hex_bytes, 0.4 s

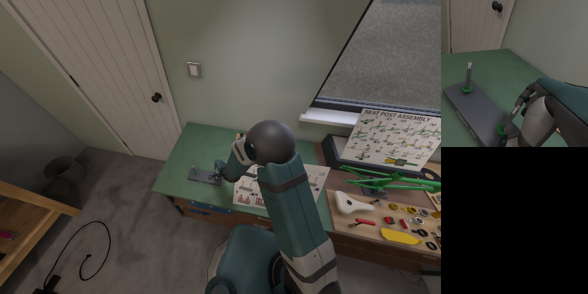R -30 766 409, -29 96 -1, -6 -1 100, 20, tips 16 22 106, 17 71 108, 6 44 74. Base. Head 25 52. Camera 858, 0 79 62, 100 0 0

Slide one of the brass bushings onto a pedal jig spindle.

8C28055697F78037FFCA7800800800800800800800800800800800800800800
